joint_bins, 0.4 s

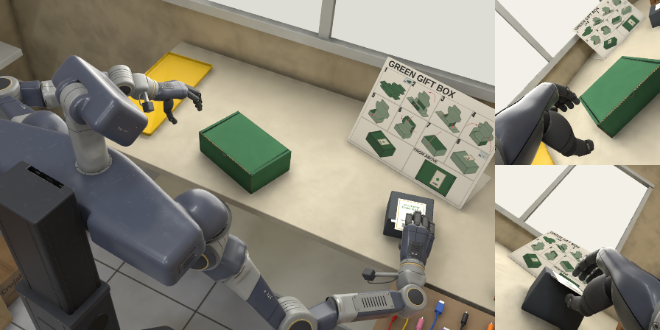R joints 70 46 -44 40 135 -63 -107, 584 -515 84, 83 26 -50, 47 15 87, 33, tips 15 23 124, 21 71 125, 4 71 125, -13 71 121, -28 74 109. L joints 67 87 -90 106 75 -36 14, 540 190 177, 27 -16 -95, -82 49 -31, 68, tips 15 -5 125, 21 -88 125, 4 -88 125, -12 -89 122, -28 -90 109. Torso joints 513. Base. Camera -460 -661 1263, 60 38 -71, 55 -84 2

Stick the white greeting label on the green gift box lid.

128 128 128 128 128 128 128 43 128 133 128 128 122 128 128 123 128 128 122 128 128 123 128 128 128 128 128 128 128 128 181 128 128 128 128 128 128 128 128 128 128 128 128 128 128 128 128 128 128 128
